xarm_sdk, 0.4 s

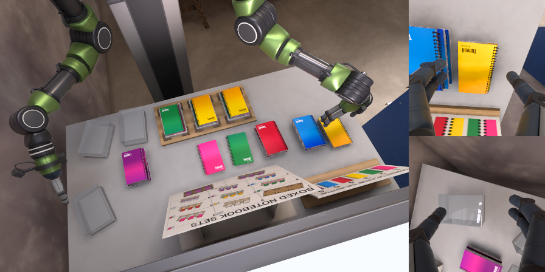R 468 -420 161, 31 -29 -91, -91 -37 -19, 102, tips 0 -60 146, 12 59 147, -12 59 146. L 480 588 75, 0 0 -100, 2 100 0, 97, tips 0 58 145, 12 -56 147, -12 -57 147. Base. Camera 755 26 881, -40 6 -91, 27 96 -6
right.set_servo_cartesian([467.6, -420.1, 160.7, -168.4, -22.2, -72.1])
right.set_gripper_position(686)
right.move_thumb(0.0, -59.8, 145.5)
right.move_index(11.5, 58.7, 146.7)
right.move_middle(-11.5, 59.5, 146.4)
left.set_servo_cartesian([480.4, 587.6, 74.9, -179.8, 0.0, 178.7])
left.set_gripper_position(655)
left.move_thumb(0.0, 57.8, 145.4)
left.move_index(11.5, -56.5, 146.8)
left.move_middle(-11.5, -56.7, 146.6)
base.move(0.0, 0.0, 0.0)

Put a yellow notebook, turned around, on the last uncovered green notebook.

right.set_servo_cartesian([467.9, -419.8, 160.6, -168.4, -22.2, -72.1])
right.set_gripper_position(689)
right.move_thumb(0.0, -60.0, 145.5)
right.move_index(11.5, 59.1, 146.7)
right.move_middle(-11.5, 59.9, 146.5)
left.set_servo_cartesian([495.6, 590.6, 52.2, -179.9, 0.0, 178.7])
left.set_gripper_position(659)
left.move_thumb(0.0, 58.0, 145.4)
left.move_index(11.5, -56.8, 146.8)
left.move_middle(-11.5, -57.0, 146.6)
base.move(0.1, -0.1, 0.0)
